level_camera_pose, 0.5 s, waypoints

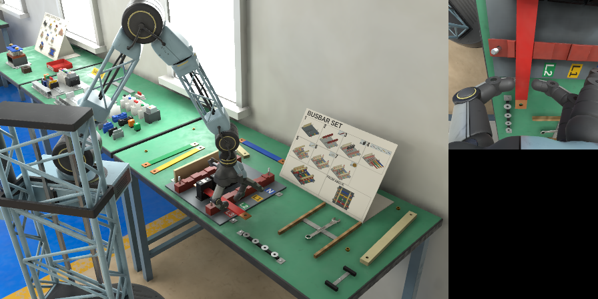R -13 1007 1378, 2 100 4, 75 -4 66, 30, tips 0 -28 158, 30 125 157, 0 26 160, -30 124 158. Base. Camera 1066, -2 49 87, 100 4 0
R497752595502600504575496566030t500500500i500500500m500500500r500500500 B500500500

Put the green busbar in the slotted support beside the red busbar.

R479741630500600503544497590033t500499499m500502500r500501499
